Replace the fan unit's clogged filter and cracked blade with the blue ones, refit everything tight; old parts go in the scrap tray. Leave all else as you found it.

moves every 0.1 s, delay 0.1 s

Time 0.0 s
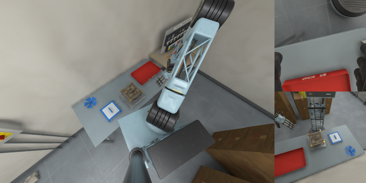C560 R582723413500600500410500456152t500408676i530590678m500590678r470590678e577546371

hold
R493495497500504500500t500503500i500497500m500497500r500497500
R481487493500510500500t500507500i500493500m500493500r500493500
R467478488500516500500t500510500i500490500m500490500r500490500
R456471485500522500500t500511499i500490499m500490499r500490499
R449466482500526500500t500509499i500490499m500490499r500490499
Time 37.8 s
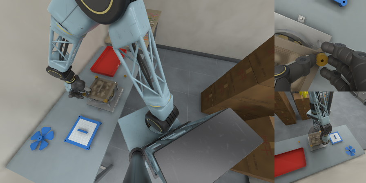C560 R396658335495600499401495487019t500481675i530510675m500524679r470511675e486513320

R499500499
hold
hold
R500498500
R501494501500502500500
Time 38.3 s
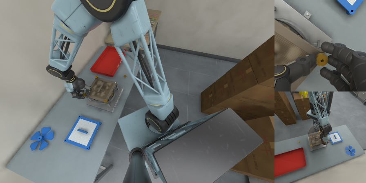C560 R396658335495600498405495469019t500481675i530510675m500524679r470511675e487514322

R499483498500504500500
R494474492500508500500i500499500m500482494r500499500
R482474475500514500500
R470483459500519500500
R461493448500522500500
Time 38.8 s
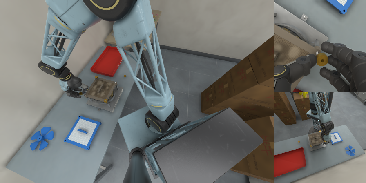C560 R393649331495600499402495480019t500482675i530509675m500524679r470510675e488512318

R459498446500522500500
R459500446500523500500
R459500446500523500500
R459502444500523500500
R459504444500524501500
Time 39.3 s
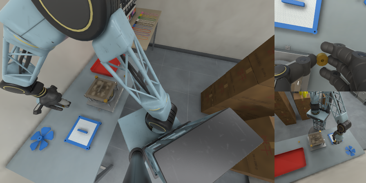C560 R373647304496600501402495519019t500482675i530509675m500524679r470510675e473516307

R461518447500524501500
R465533453500524501500
R474550464500524501500
R482560475500524501500
R490565485500523501500
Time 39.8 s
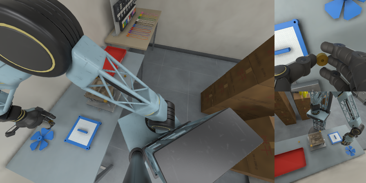C560 R355659279497600503418495558019t500482675i530509675m500524679r470510675e453528294

R494564493500522501500e468530488
R498557498500519501500
R501547501499516501500
R502535501499510501500
R501525501500505501500
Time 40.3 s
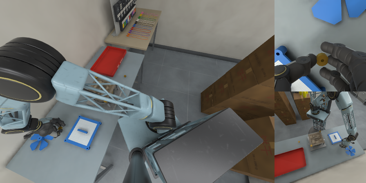C560 R351689275498600504444495583019t500482675i530509675m500524679r470510675e437543287

R501513501
R501505501t500511497m500481494
Rt500514495m500485496
hold
hold
